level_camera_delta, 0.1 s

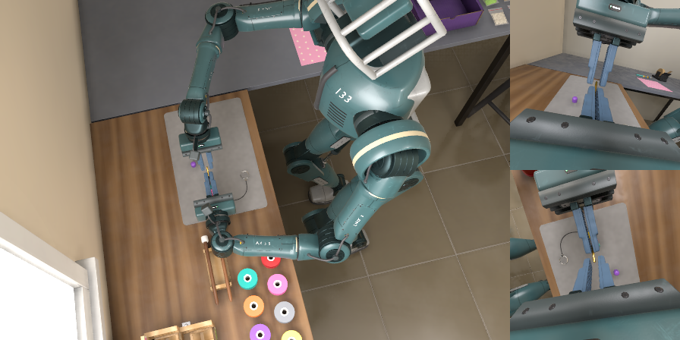R -194 1328 618, 5 96 -28, -98 0 -21, 13. L -187 1345 587, -21 3 98, 98 1 21, 3. Base. Camera 1444, -4 91 41, 100 4 0

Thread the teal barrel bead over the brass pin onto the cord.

R500500502500500500501 L500500500500500500497
